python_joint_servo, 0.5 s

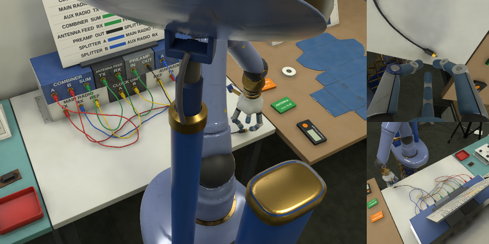R joints 15 28 -44 126 30 35 25, 273 -296 59, -2 -3 -100, -26 -97 4, 25, tips 0 -20 146, 18 10 147, -17 10 147. Torso joints 504. Base. Camera -390 350 1024, 59 -34 -73, -49 -87 2
arm.servo_j([0.265, 0.489, -0.762, 2.204, 0.525, 0.619, 0.432])
arm.gripper.move(0.025)
arm.move_thumb(0.000, -0.020, 0.146)
arm.move_index(0.018, 0.010, 0.147)
arm.move_middle(-0.017, 0.010, 0.147)
torso.move(0.504)
base.move(0.000, 0.000, 0.000)

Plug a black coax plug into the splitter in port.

arm.servo_j([0.309, 0.587, -0.650, 2.196, 0.635, 0.533, 0.408])
arm.move_index(0.018, 0.011, 0.147)
arm.move_middle(-0.017, 0.011, 0.146)
